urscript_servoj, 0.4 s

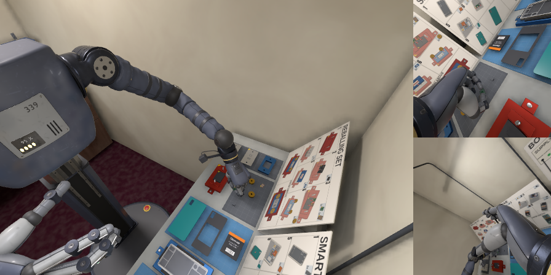R joints 20 41 -18 141 -126 43 -78, 431 -47 470, 3 100 0, 100 -3 -9, 96, tips 15 -12 123, 21 106 124, 4 106 125, -13 107 122, -28 104 102. L joints 6 48 -21 92 56 -46 -13, 500 339 32, 1 -1 -100, -91 42 -1, 4, tips 18 -33 106, 19 -59 108, 7 -45 64, -10 -43 57, -22 -41 52. Torso joints 807. Camera 669 -42 739, -43 57 -70, 82 56 -5
servoj([0.3557, 0.7136, -0.3125, 2.4560, -2.1987, 0.7519, -1.3688]) # right
rq_move(0) # right
set_thumb([0.015, -0.012, 0.123]) # right
set_index([0.021, 0.106, 0.124]) # right
set_middle([0.004, 0.106, 0.125]) # right
set_ring([-0.013, 0.107, 0.122]) # right
set_little([-0.028, 0.104, 0.102]) # right
servoj([0.1069, 0.8358, -0.3590, 1.6110, 0.9702, -0.7970, -0.2329]) # left
rq_move(246) # left
set_thumb([0.018, -0.033, 0.106]) # left
set_index([0.019, -0.059, 0.108]) # left
set_middle([0.007, -0.045, 0.064]) # left
set_ring([-0.010, -0.043, 0.057]) # left
set_little([-0.022, -0.041, 0.052]) # left
set_torso([0.807])

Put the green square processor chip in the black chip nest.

servoj([0.3557, 0.7133, -0.3125, 2.4564, -2.2002, 0.7529, -1.3678]) # right
servoj([-0.1915, 0.8439, -0.1609, 1.8177, 0.6576, -0.7908, 0.1972]) # left
rq_move(255) # left
set_thumb([0.018, -0.036, 0.105]) # left
set_index([0.019, -0.054, 0.106]) # left
set_ring([-0.010, -0.042, 0.057]) # left
set_little([-0.021, -0.040, 0.053]) # left
